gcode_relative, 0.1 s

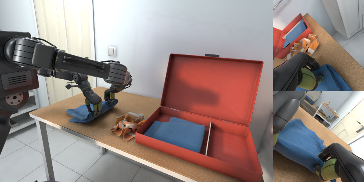R 500 -217 62, 0 9 -100, 6 99 9, 3, tips 18 43 122, 21 62 126, 4 60 125, -13 58 122, -28 58 109. L 327 -224 63, 0 8 -100, -1 100 8, 4, tips 16 -42 121, 20 -61 125, 4 -60 124, -13 -57 122, -28 -59 109. Base. Camera -294 -843 501, 84 44 -33, 48 -88 4

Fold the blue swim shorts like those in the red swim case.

T1 G91 G1 X0.5 Y7.8 Z17.2 A0.0 B0.0 C0.0 S0.0
T1 M100 (middle) -0.3 -1.6 -0.7
T1 M100 (little) 0.0 -1.7 0.0
T2 G91 G1 X0.5 Y7.4 Z17.5 A0.0 B0.0 C0.0 S0.0
T2 M100 (ring) -0.4 1.9 0.0
T2 M100 (little) -0.1 1.1 0.2
